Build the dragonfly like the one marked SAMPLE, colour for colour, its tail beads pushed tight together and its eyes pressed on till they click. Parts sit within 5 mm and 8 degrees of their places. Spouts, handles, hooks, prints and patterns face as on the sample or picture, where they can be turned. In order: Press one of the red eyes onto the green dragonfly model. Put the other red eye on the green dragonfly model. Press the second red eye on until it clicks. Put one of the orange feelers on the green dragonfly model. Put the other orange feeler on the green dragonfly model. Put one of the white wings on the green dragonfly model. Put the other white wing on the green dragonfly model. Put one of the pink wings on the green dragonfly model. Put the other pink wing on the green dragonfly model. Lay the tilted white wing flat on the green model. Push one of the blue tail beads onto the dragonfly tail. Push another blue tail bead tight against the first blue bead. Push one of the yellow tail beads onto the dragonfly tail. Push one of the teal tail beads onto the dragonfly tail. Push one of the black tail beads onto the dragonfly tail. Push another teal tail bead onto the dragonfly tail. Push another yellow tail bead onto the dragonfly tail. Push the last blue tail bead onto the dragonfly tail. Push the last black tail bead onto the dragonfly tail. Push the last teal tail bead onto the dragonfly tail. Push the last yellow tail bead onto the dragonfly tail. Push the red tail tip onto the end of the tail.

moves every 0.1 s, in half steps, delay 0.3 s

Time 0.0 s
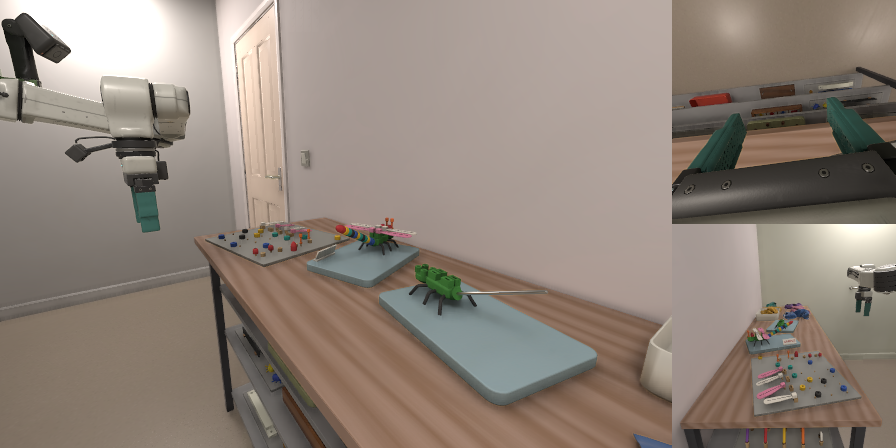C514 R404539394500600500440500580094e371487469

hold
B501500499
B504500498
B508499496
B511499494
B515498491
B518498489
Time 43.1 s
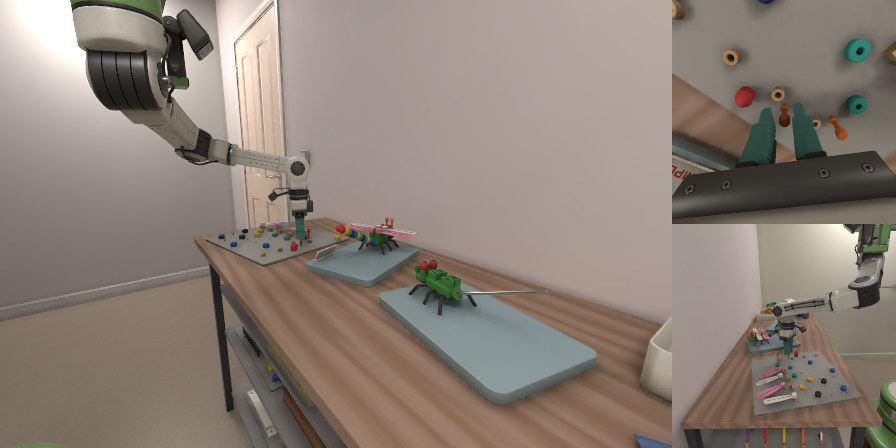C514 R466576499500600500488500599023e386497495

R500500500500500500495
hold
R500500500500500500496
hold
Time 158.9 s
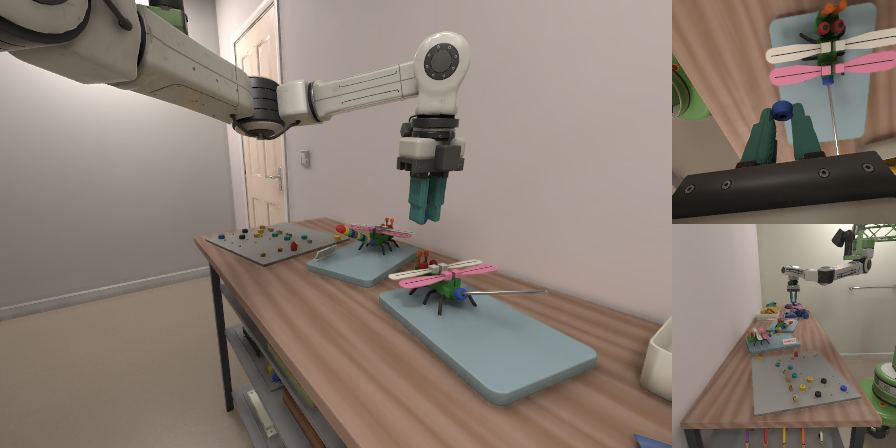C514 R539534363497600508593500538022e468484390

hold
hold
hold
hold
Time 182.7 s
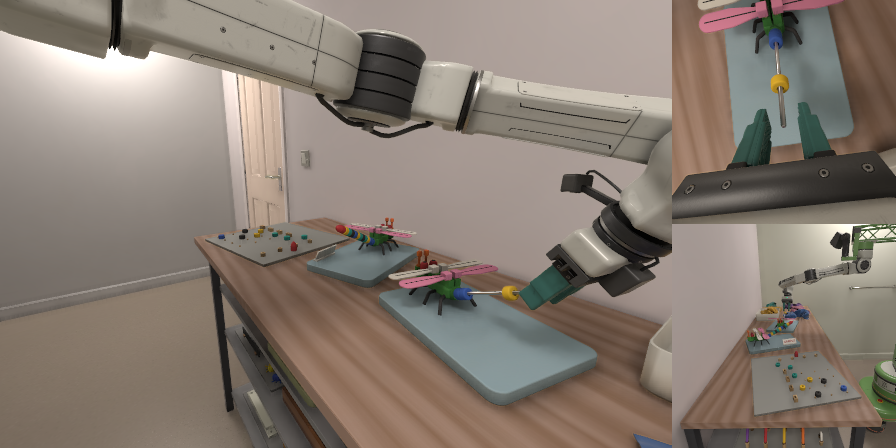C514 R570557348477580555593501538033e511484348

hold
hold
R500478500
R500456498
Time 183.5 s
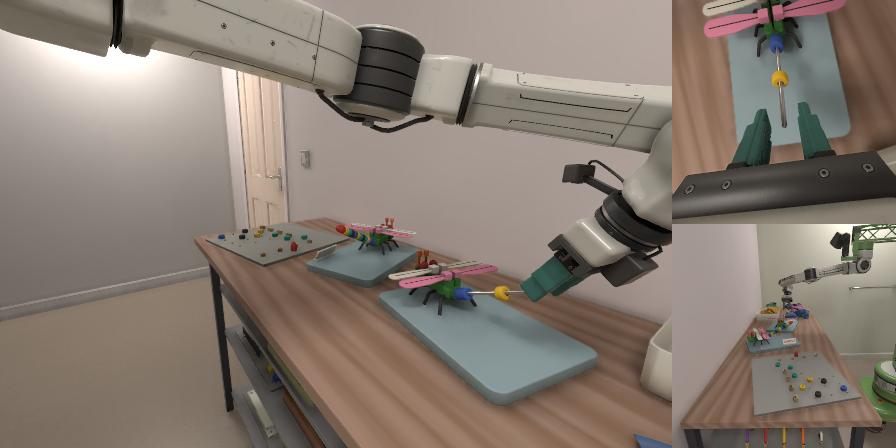C514 R570551348478581555593500537033e510480350

R505488493466502487500e467496541
R507490491464502487500
R509490489464502485500
R507492491466502485500
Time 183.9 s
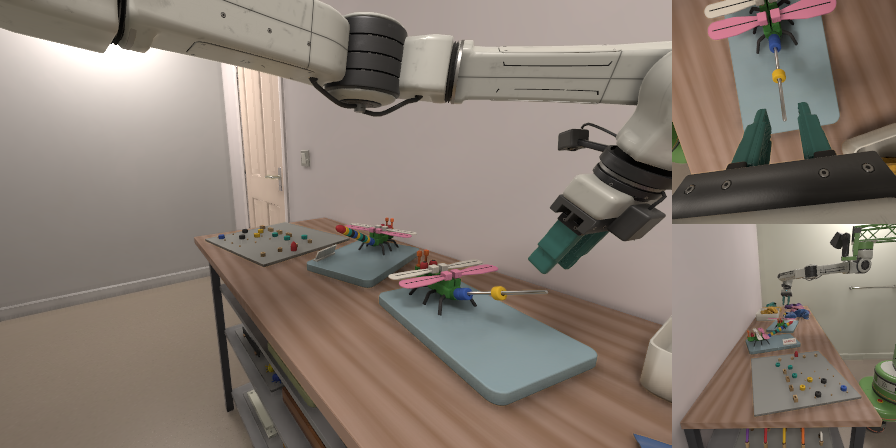C514 R571543347485592537593500536033e505477358

R507494491470504488500
R505496493475502491500
R503498495
R500500500496500499500
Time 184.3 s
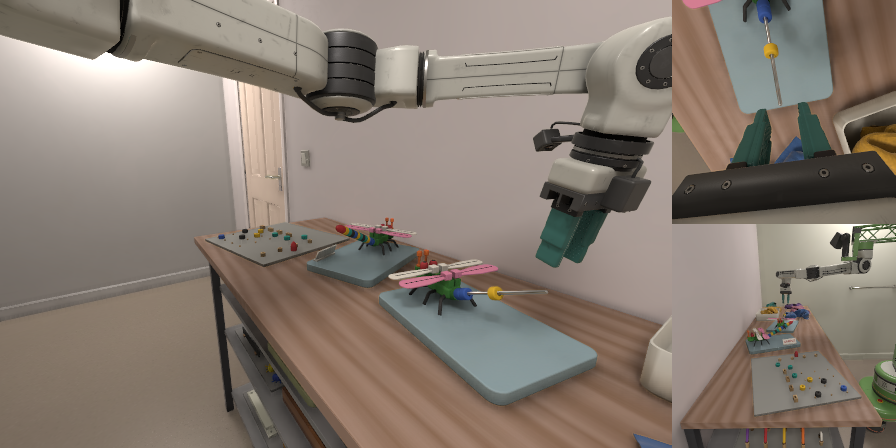C514 R573541345495599513594500534033e498481365

hold
hold
hold
B501505505
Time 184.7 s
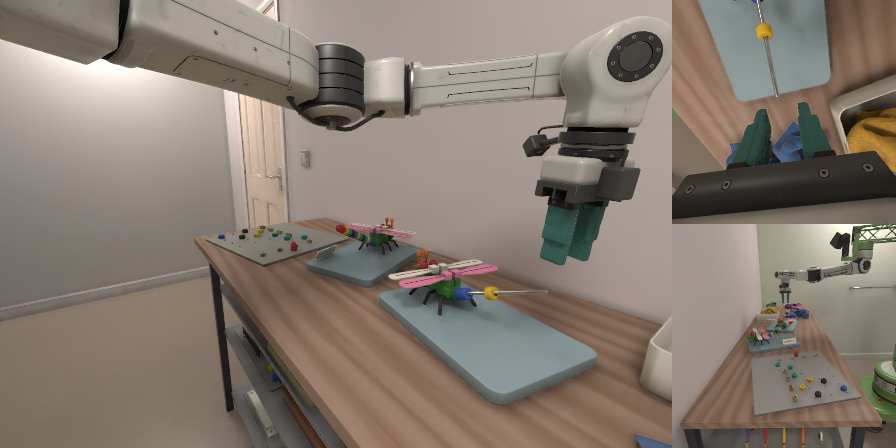C514 R574541344497600507594500533033e496482366

B502514517
B503525530
B503535541
B504543551
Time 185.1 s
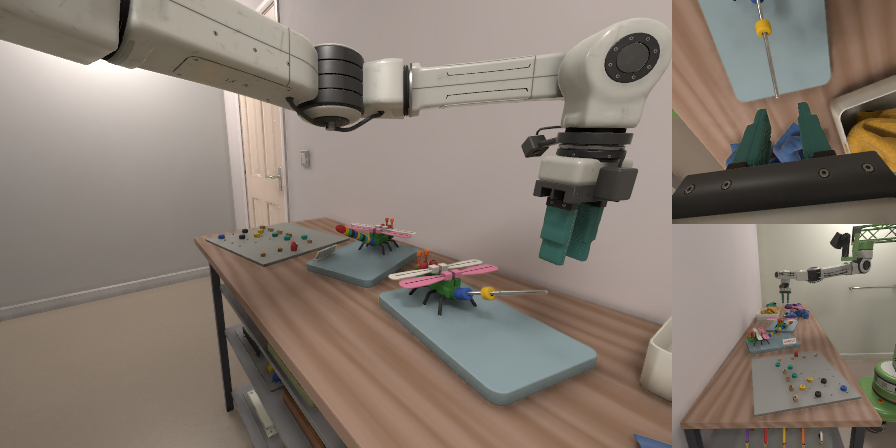C514 R573541348497600507594500534033e494482372

B504549561
B504555567
B504559571
B505560573
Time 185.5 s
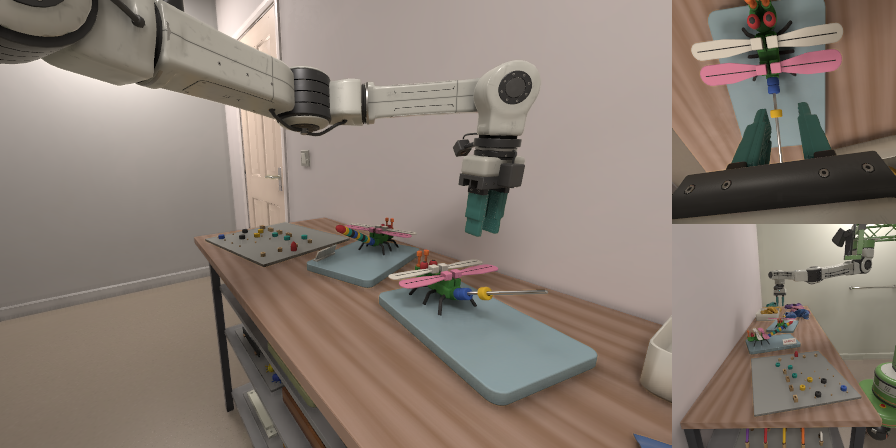C514 R553541403496600506587500550033e473482410

B505559572
B504557569
R500498498 B504552563
B504545555
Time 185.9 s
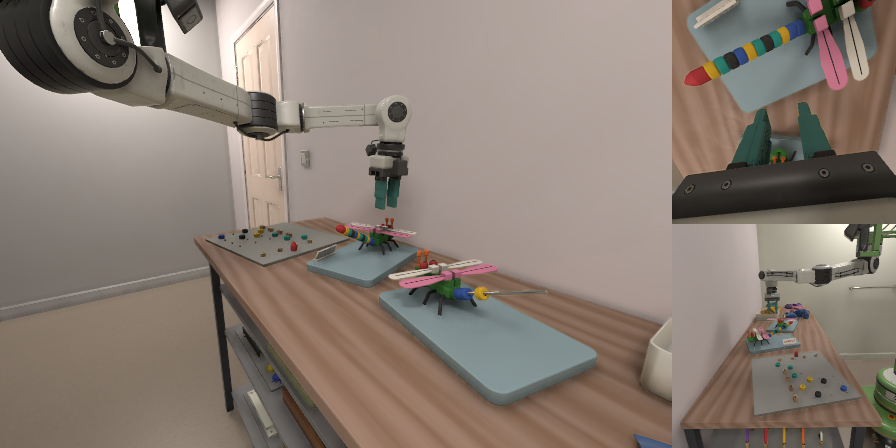C514 R519541462495600505575500566033e434482459

B503537546
B503528534
B502518521
B501507509
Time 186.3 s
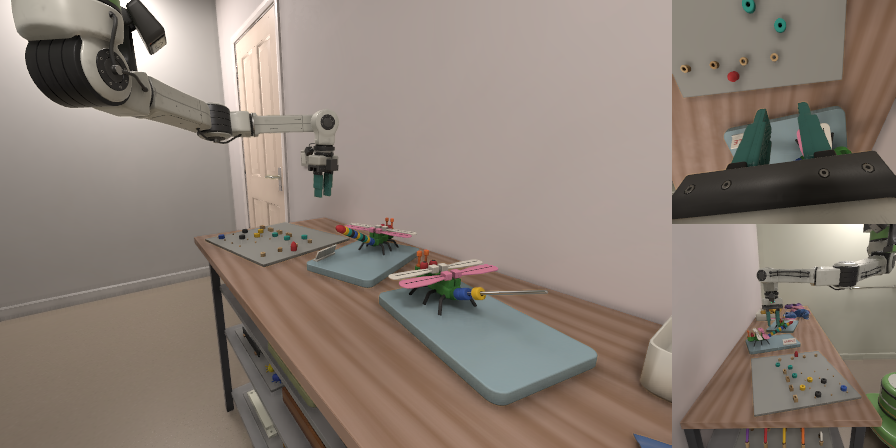C514 R477541510494600504562500578033e397482490

hold
hold
hold
hold
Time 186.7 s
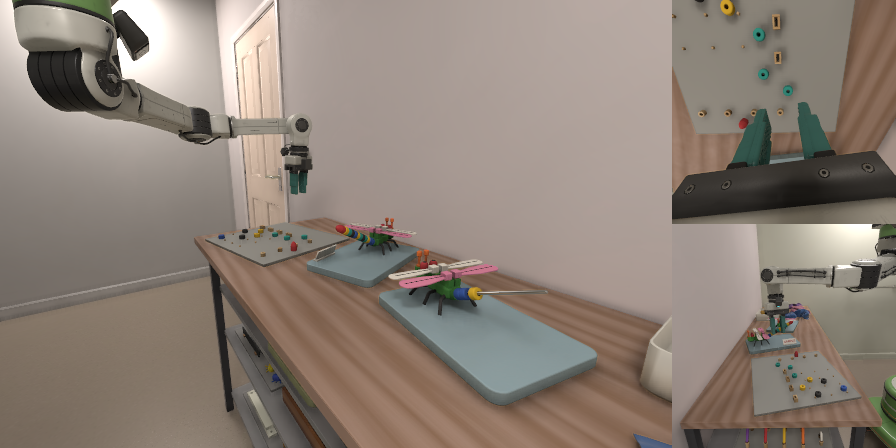C514 R463541523494600504558500582033e388482496

hold
R506518499495500493500
R512536498488502484500
R514552496483502476500
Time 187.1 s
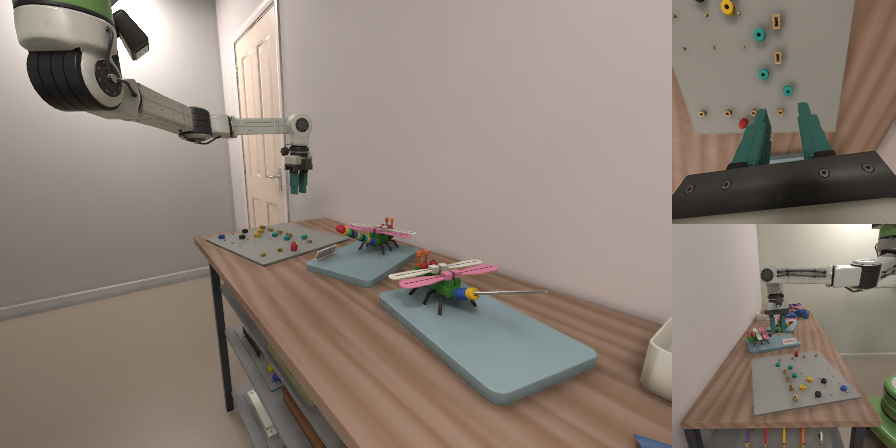C514 R463541523494600504558500582033e388482496

R513558494482502472500
R513564494482502470500
R511564492480504471500
R509562493480504471500
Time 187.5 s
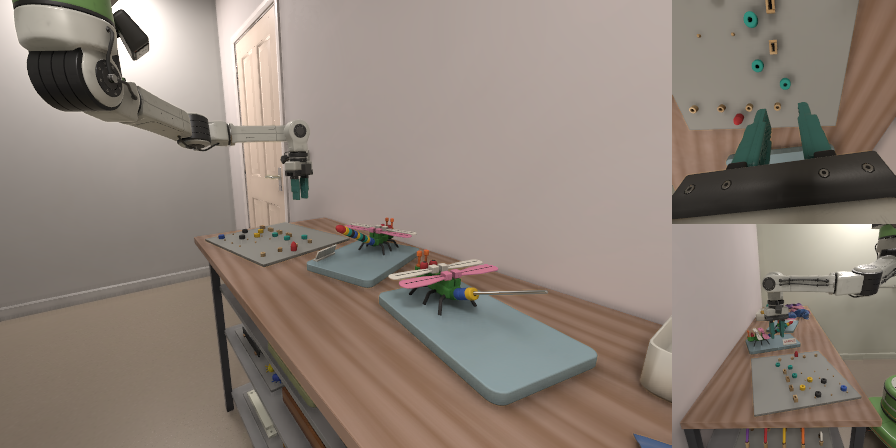C514 R466551522509599492559500581033e385493494

R507560493480502472500e489556479
R507550493483502476500e495544480
R505538493487502482500
R503520495
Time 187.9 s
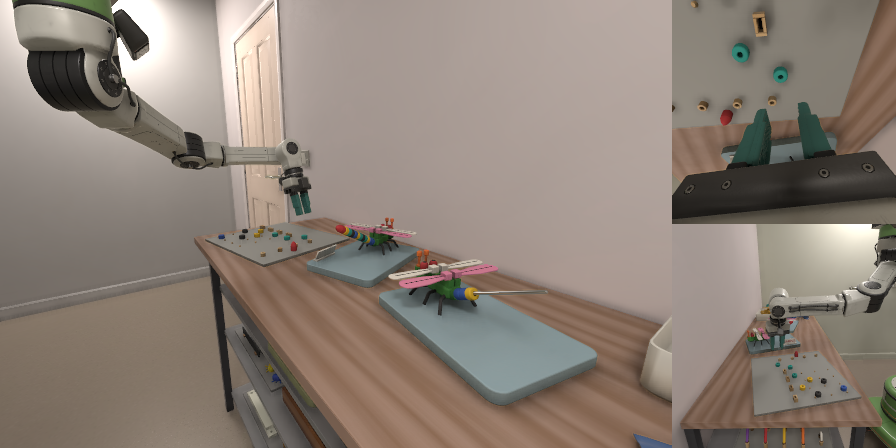C514 R468563521527594479561500579033e381507490

hold
R500498500500500500500
hold
R500502500
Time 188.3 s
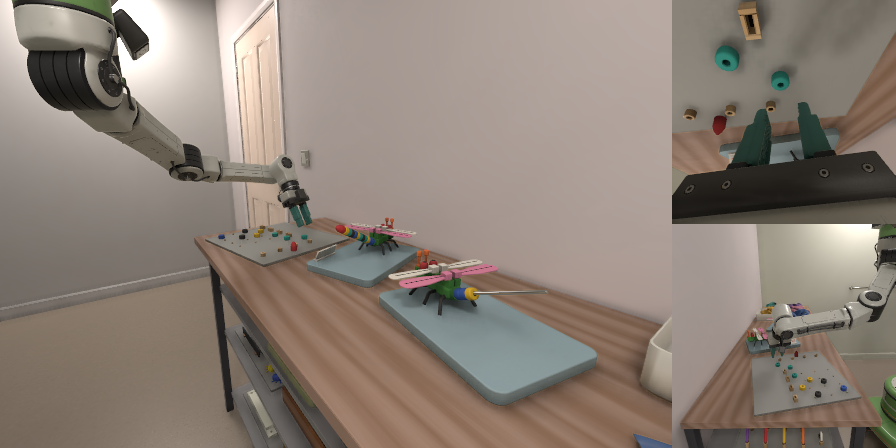C514 R469570520537588471562500579033e381511487

R500514500
R498528500
R498538500
R498538500
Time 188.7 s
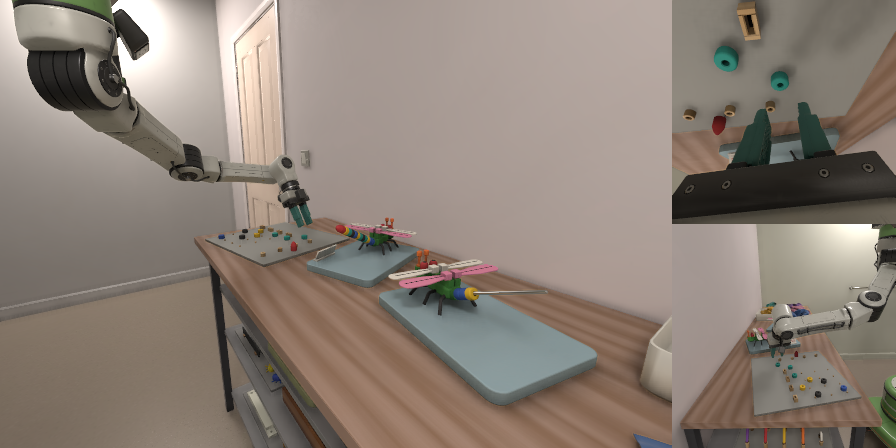C514 R469571520537588471562500579033e382512487

R500532500
R500524500
R500514498
R500506500
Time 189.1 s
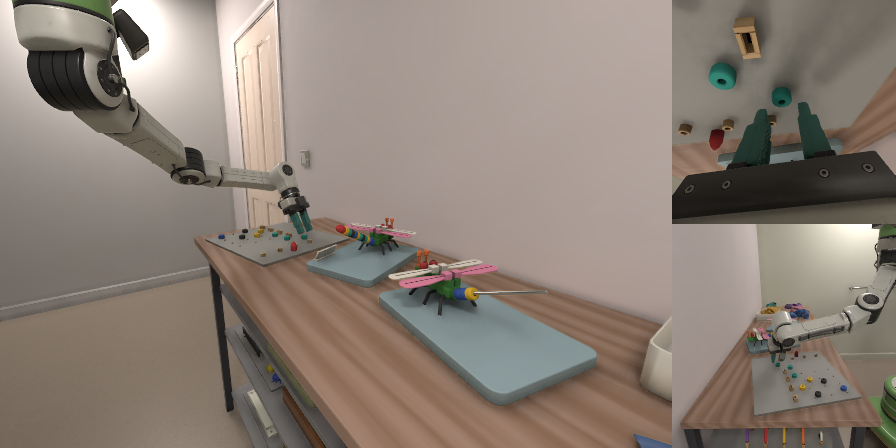C514 R469579520537588471562500579033e384515485

R500502500
hold
R500498500500500498492
R500498500
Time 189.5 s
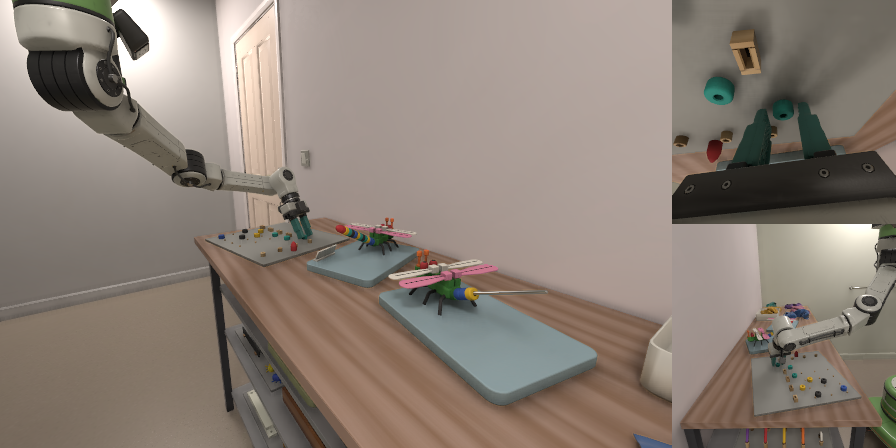C514 R469581520537588471562500579033e385516485

hold
hold
hold
R500500500500500500492
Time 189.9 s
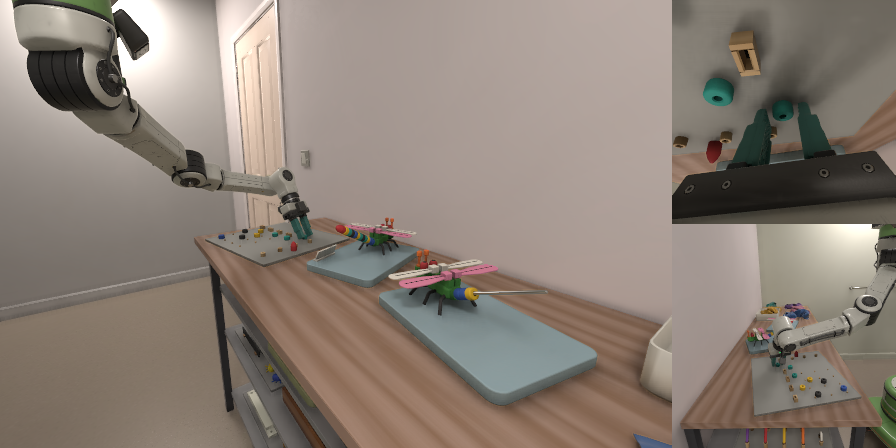C514 R469581520537588471562500579033e384516485

hold
R500498500500500500492
hold
hold
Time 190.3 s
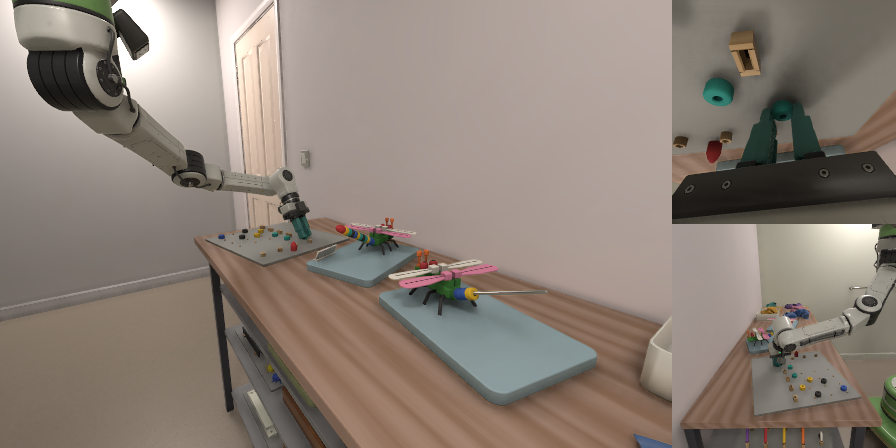C514 R469581520537588471562500579021e384516485

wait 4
R496500501
hold
hold
hold
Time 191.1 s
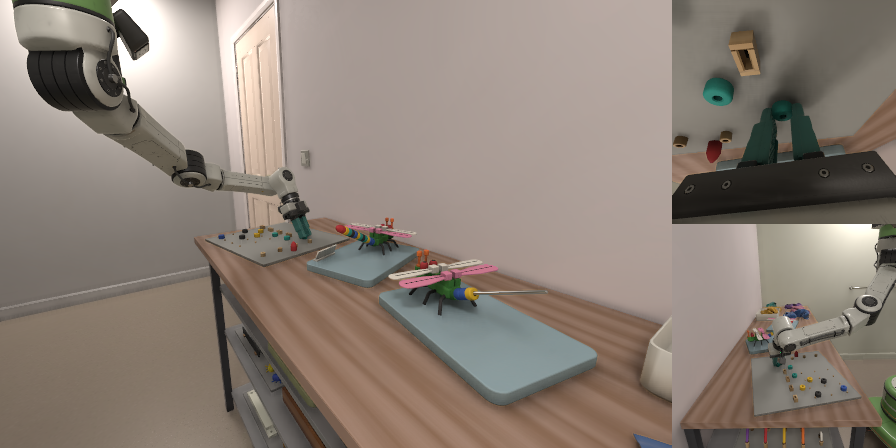C514 R469581520537588471562500579020e384516485

R500480500
R500456500
R500430500e482470519
R500414500
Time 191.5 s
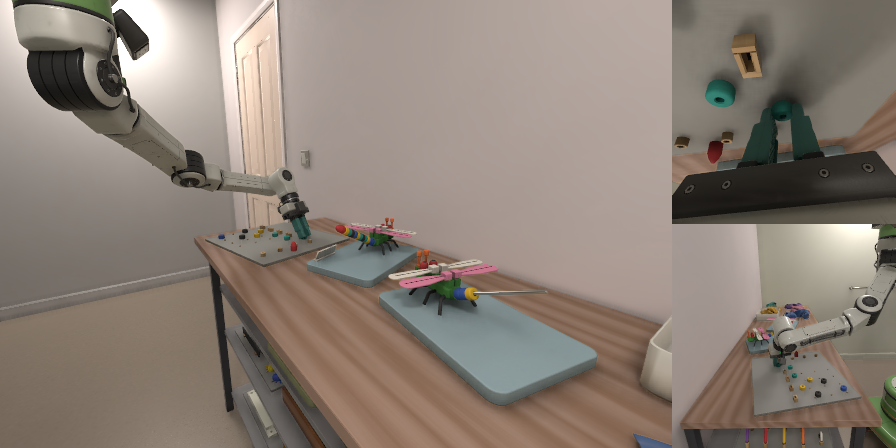C514 R468581520537588471562500579020e383516485

R500400498
R501398496500500502500
R502412498503500508500
R500430498508498513500e501448520
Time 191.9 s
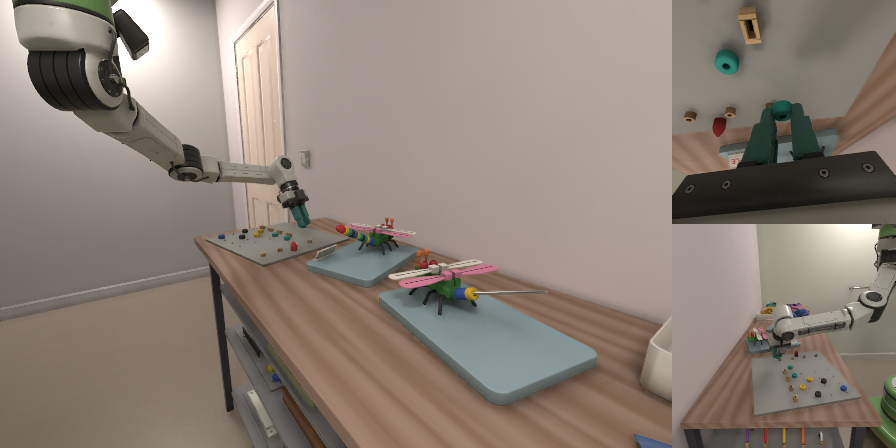C514 R468565520537588471562499579020e379509489

R498448498515498520500
R496460499520498528500
R496472499522498529500
R496476501522498529500
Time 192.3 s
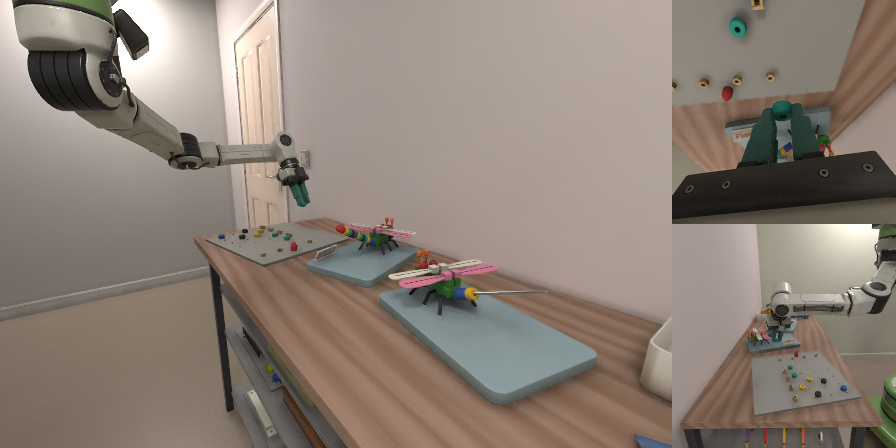C514 R468546520529593478561500580020e379498493

R496480501520498529500
R496484499520498529500
R496490499518498526500
R498494498515498520500
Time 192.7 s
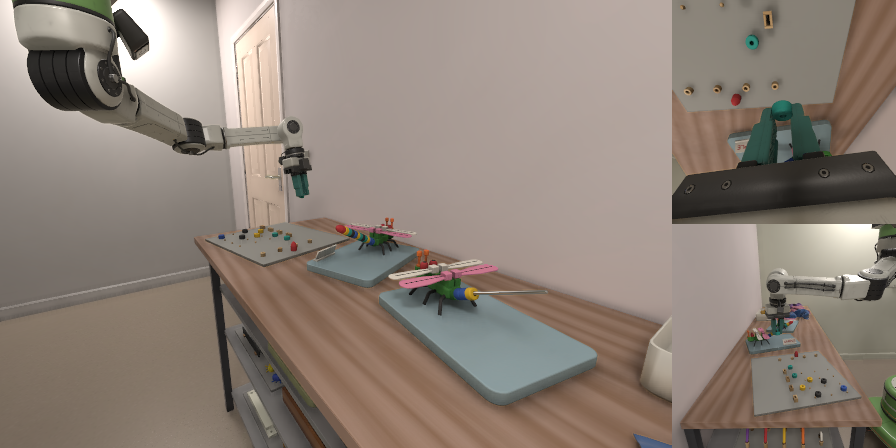C514 R467541520511599492560500580020e385488495

hold
R500498500503500504500
hold
hold
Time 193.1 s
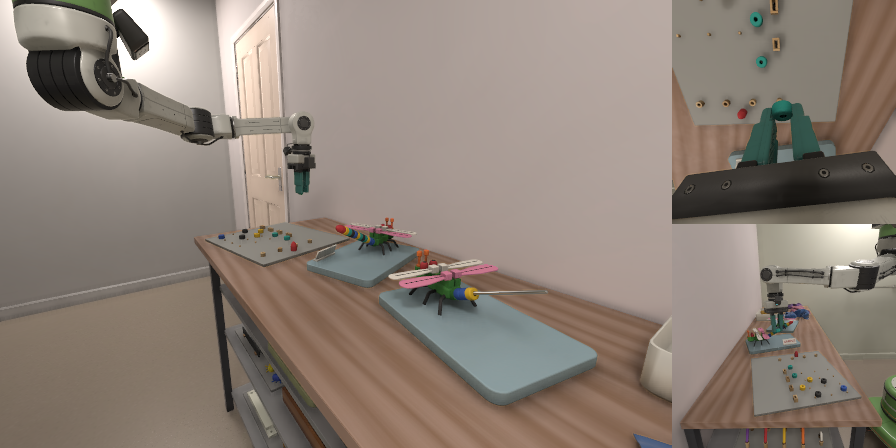C514 R467540519494600504558500581020e391482496

hold
B499495495
B498486485
B496477473
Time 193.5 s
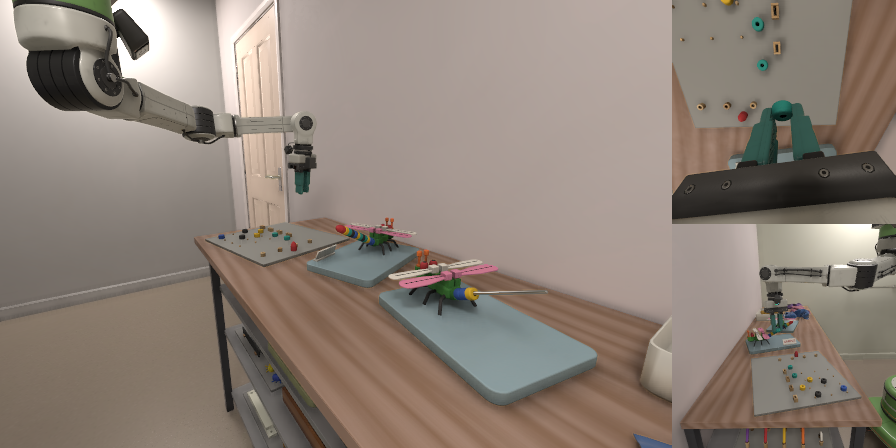C514 R467540520494600505558500581020e391482495

B495468463
B493461455
B491454447
B490449440
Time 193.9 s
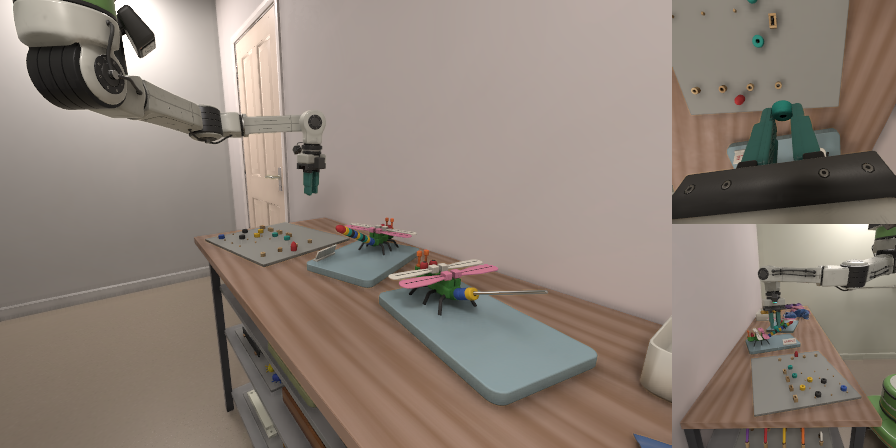C514 R483540505494600505563500577020e409482482

B489445436
B489443434
R498498498 B489443433
B489445435
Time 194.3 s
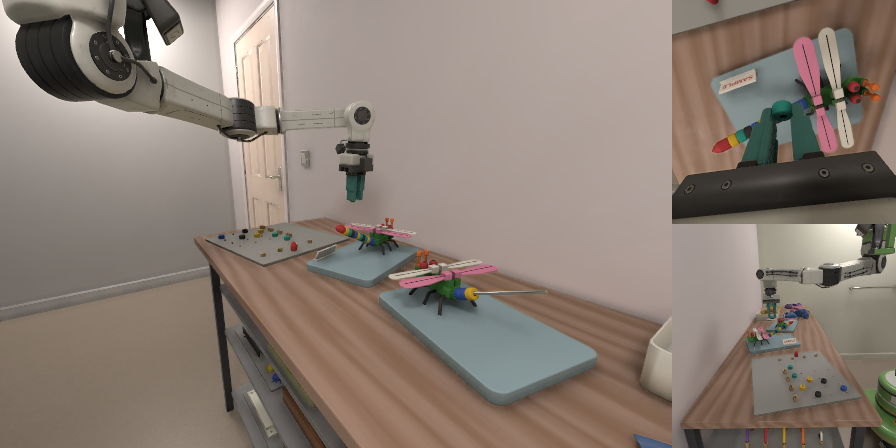C514 R527540451495600506577500563020e447482447

B490448438
B491452443
B492458451
B493465460
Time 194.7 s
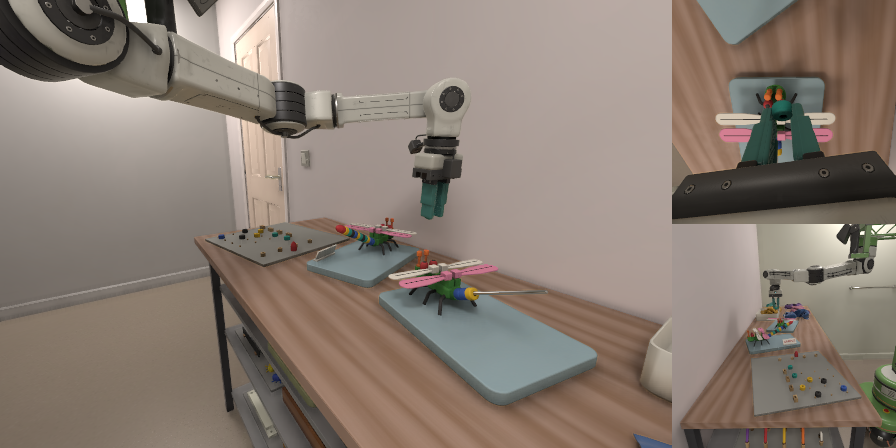C514 R560540388496600507588500547020e481482400

B495473469
B498482479
B499492490
hold
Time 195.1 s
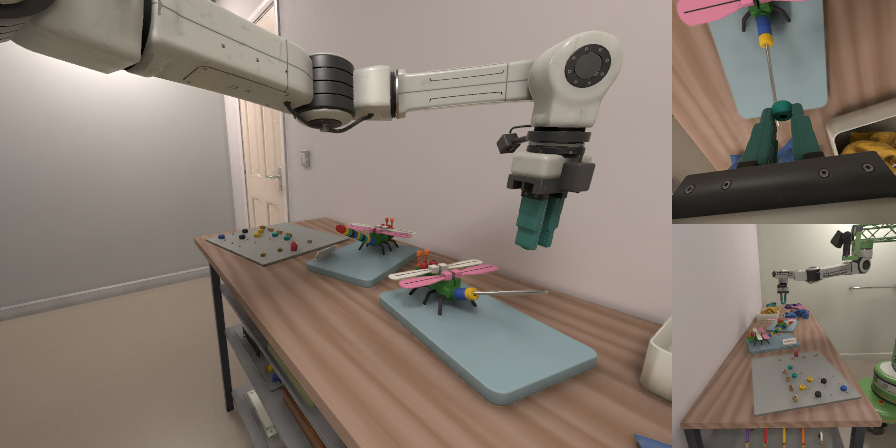C514 R573540348497600508593500536020e497482367

hold
hold
hold
hold
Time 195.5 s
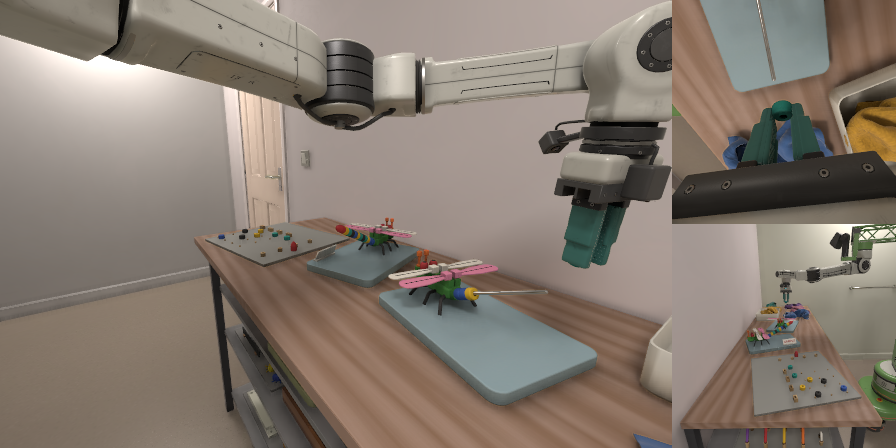C514 R575540339497600507594500533020e499482363

R498506500510500503500
R496512499519498507500
R494516497526498511500
R494518501532498512500
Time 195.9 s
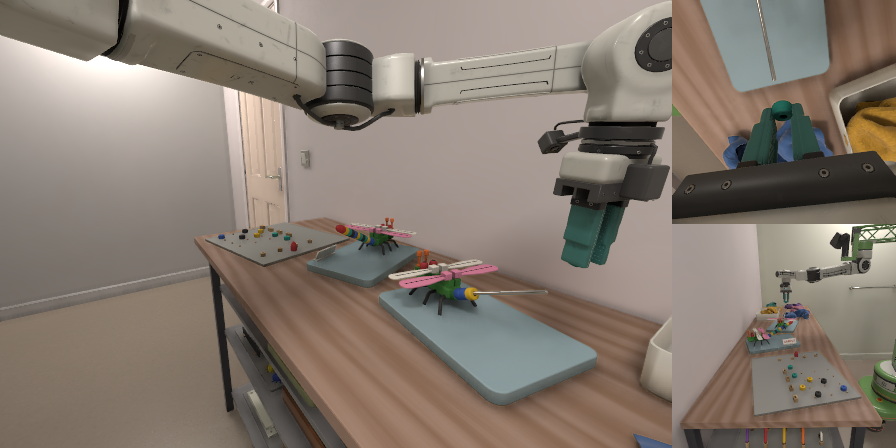C514 R575540339497599510594500534020e500482362

R494520503534496513500
R492520503534496513500
R493520505532498514500
R495518507532498512500
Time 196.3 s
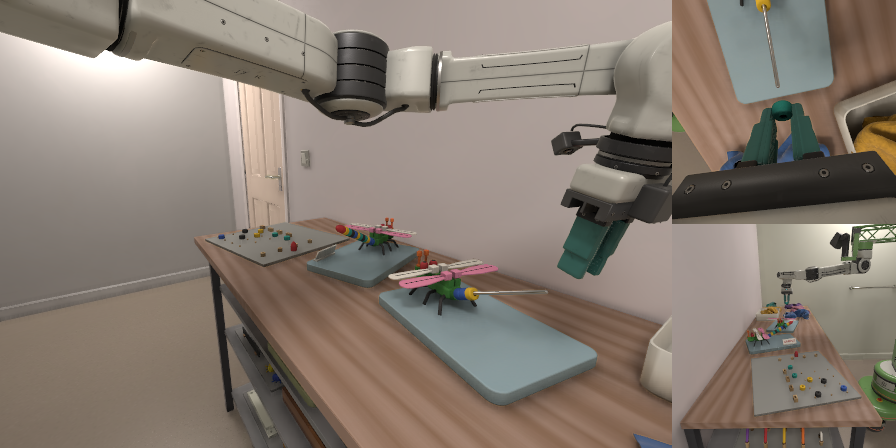C514 R574544339489595528594500535020e507480355

R495516509528498510500
R495512509521498509500
hold
R500502500504500501500
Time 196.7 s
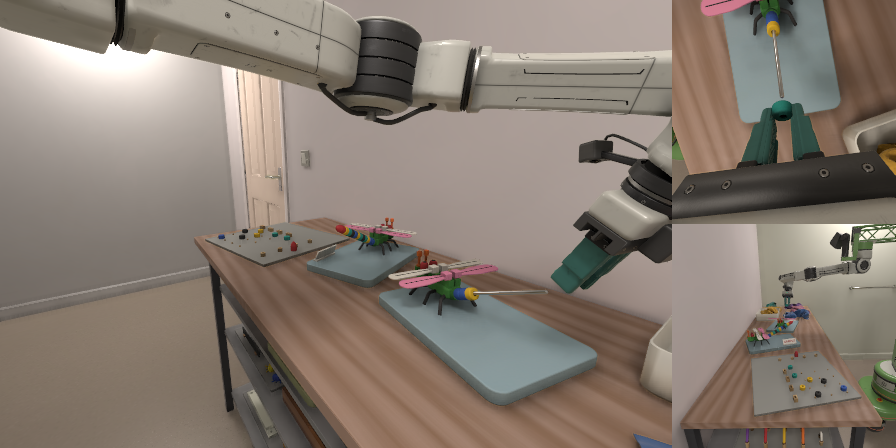C514 R573548340480584550593500537020e513481347

hold
hold
hold
hold
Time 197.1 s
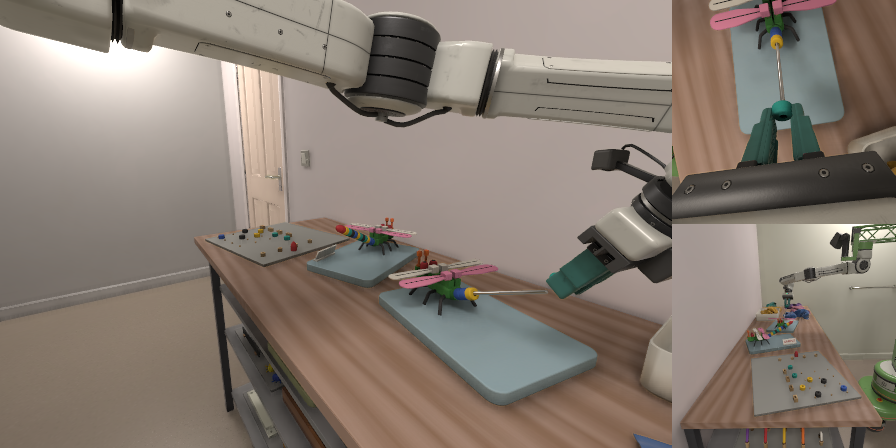C514 R573550341477580556593500538020e514481344

R499500496
hold
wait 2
R500510500
R498518502
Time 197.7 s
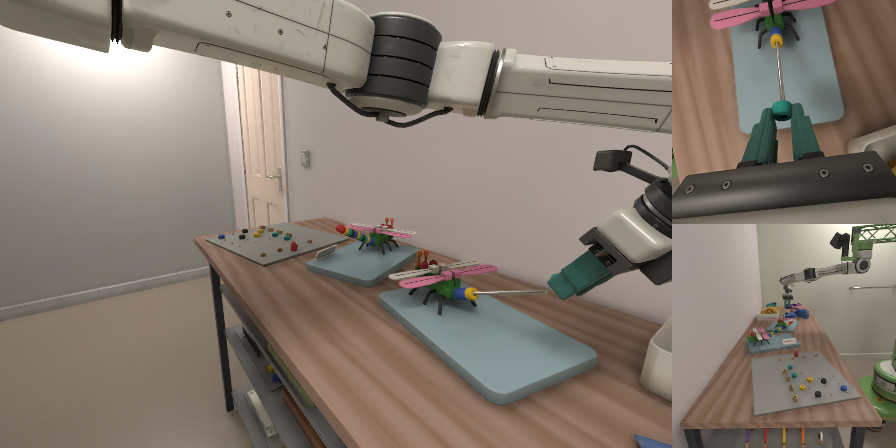C514 R573550341477580556593500538020e514482344

R499518504
R497512506e498500502
R497508508
R495504509
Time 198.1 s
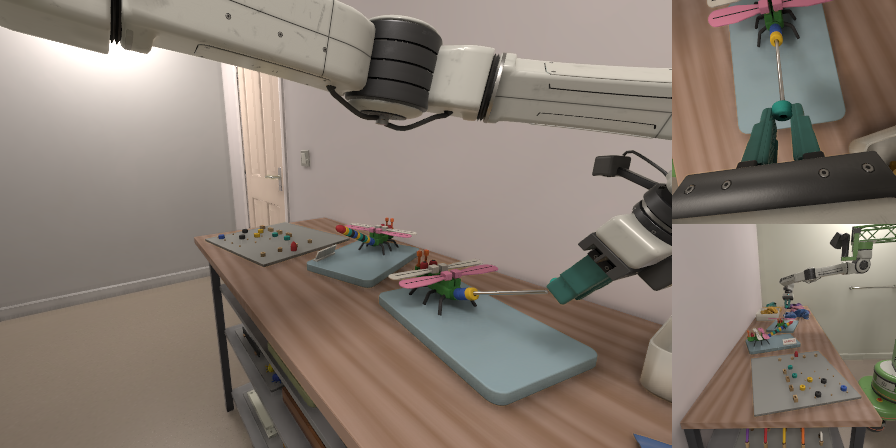C514 R572552341477580556593500538020e514483344

R495504509
R495504511
R494506513
R492508517
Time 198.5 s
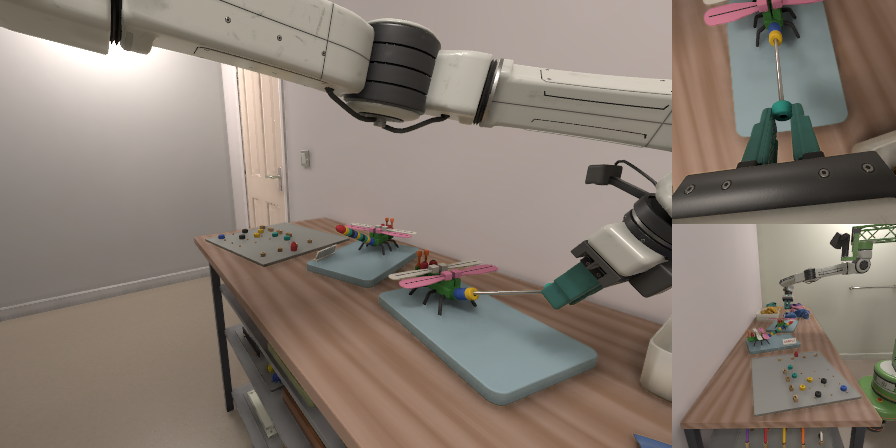C514 R572554343477580556593500538020e514483345

R491510521
R491508519
R494504513
hold
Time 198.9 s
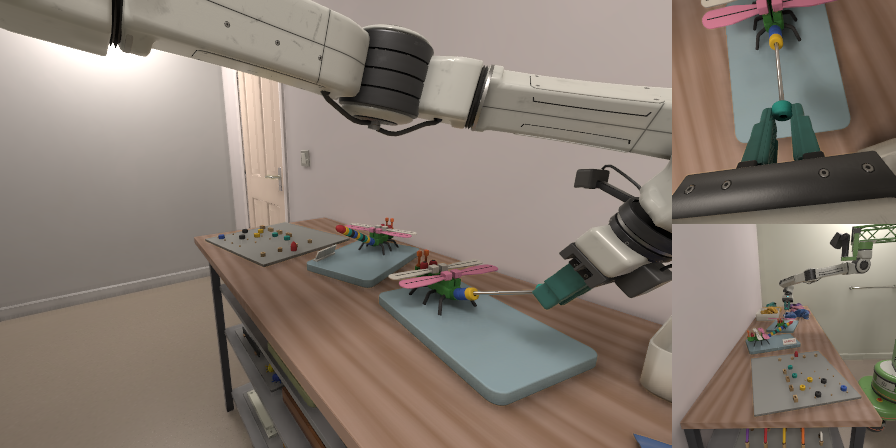C514 R571556346477580556593500538020e512484347

hold
hold
R500500500500500500513
hold
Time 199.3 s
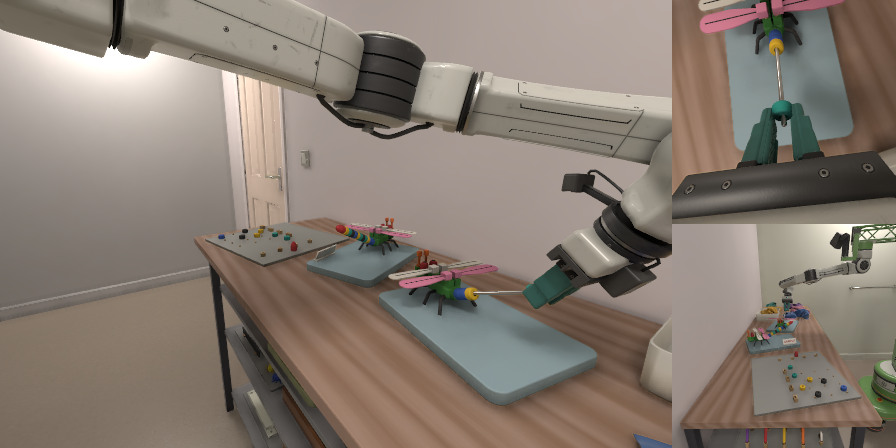C514 R570557348477580556593500538020e511485348

hold
hold
hold
hold
hold
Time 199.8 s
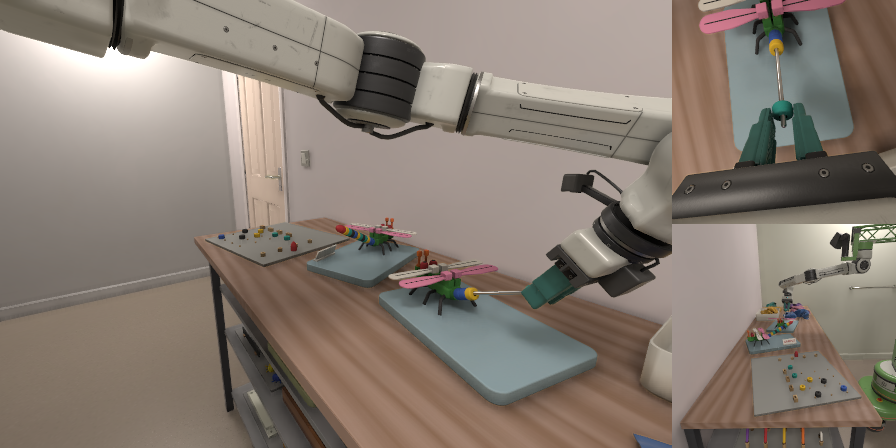C514 R570557349477580556593500538033e511485348

hold
R498478500
R495456505
R484444514496500499500
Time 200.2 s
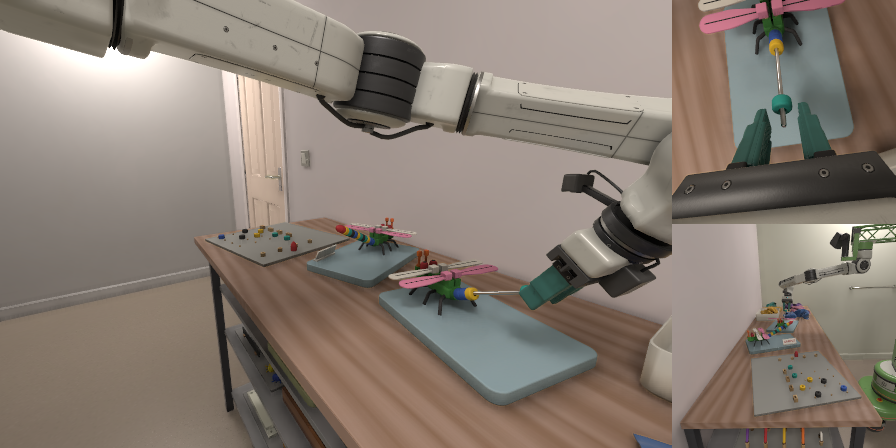C514 R570557348477580556593500538033e511485348

R474448520489500495500e466456549
R469458523479502491500e450452563
R469468523468502488500e433470572
R463474527464502487500e418490576
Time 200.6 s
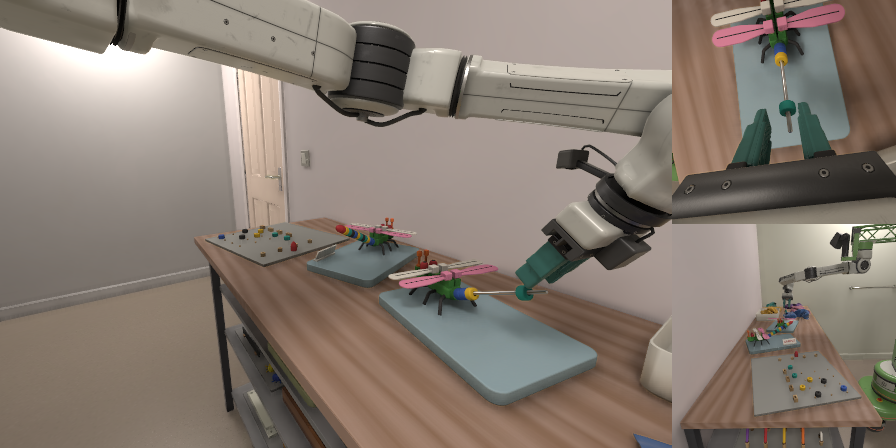C514 R567547351479582553593500537033e507478355

R458472530464502485500
R454470533464502487500e404522566
R454472533464502487500e403536556
R459476528470502488500
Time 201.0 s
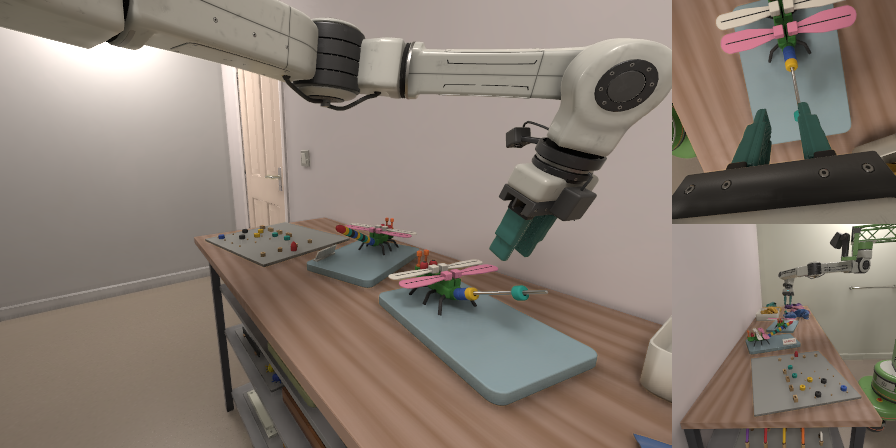C514 R558539358490595528594500535033e491474371

R469480523477502491500
R483490510
R495496505
hold
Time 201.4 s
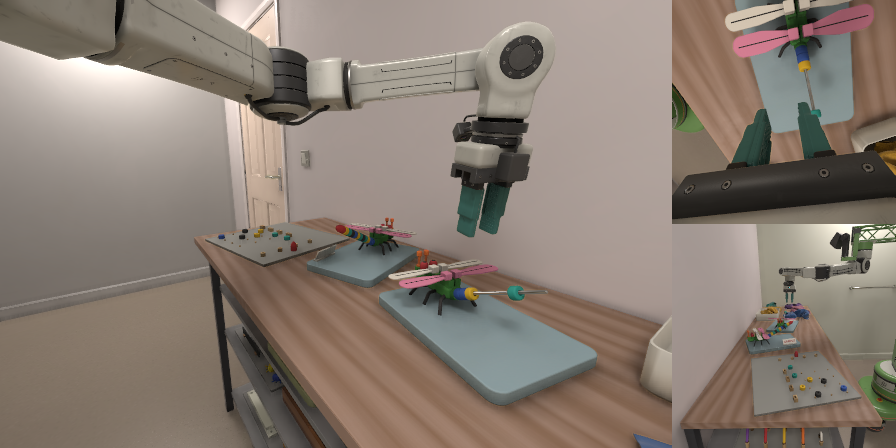C514 R551535363497600509594500534033e473479381

hold
R500500498498500500500
Re500514498
R500500500e501526496
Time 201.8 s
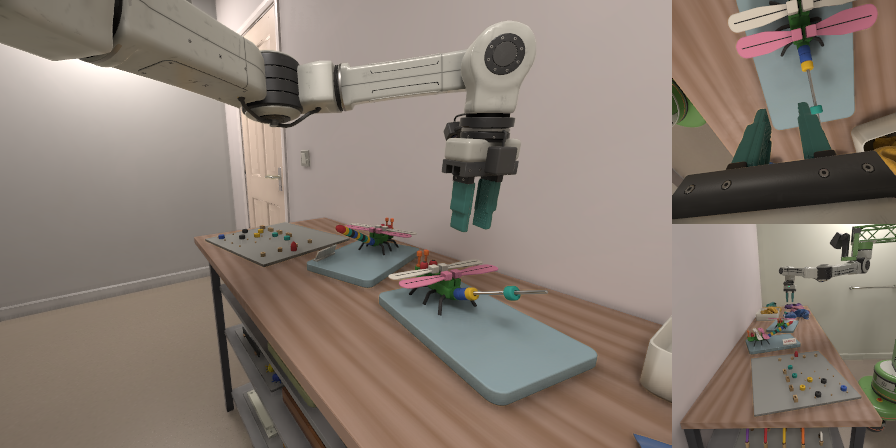C514 R550534363497600508594500534033e472480381

hold
hold
hold
hold
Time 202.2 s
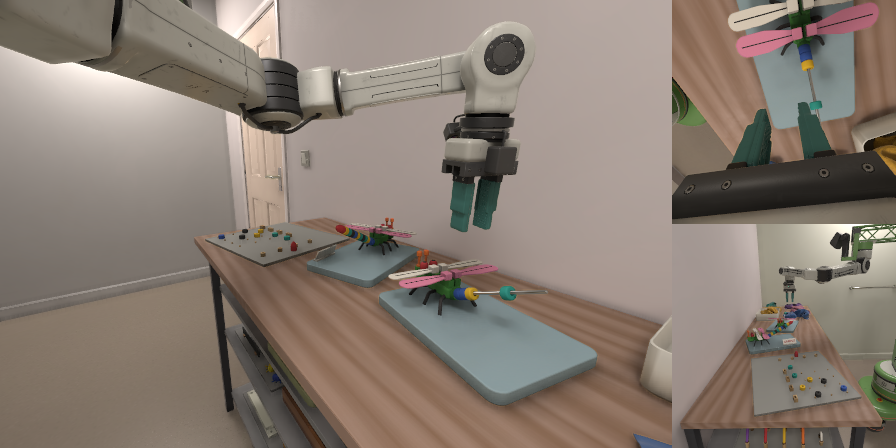C514 R550535363497600507594500534033e472483380

B500501501
B501506507
B502516518
B503526530
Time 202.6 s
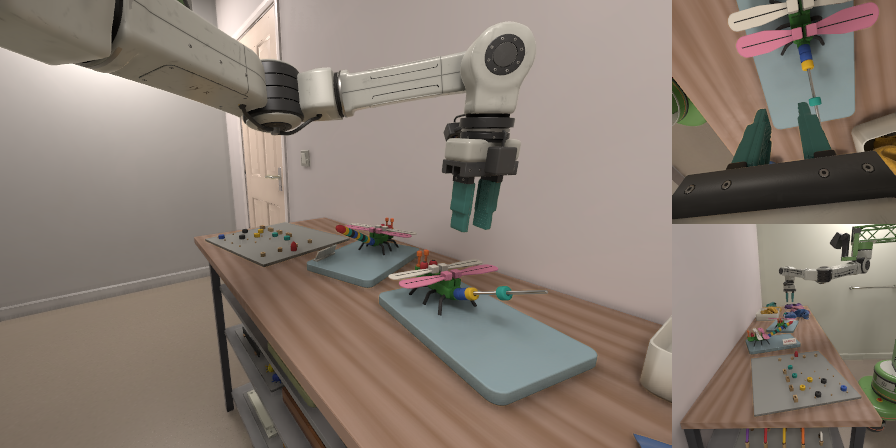C514 R550535364497600507594500534033e472483381

B503535540
B504542549
B504548557
B504553563
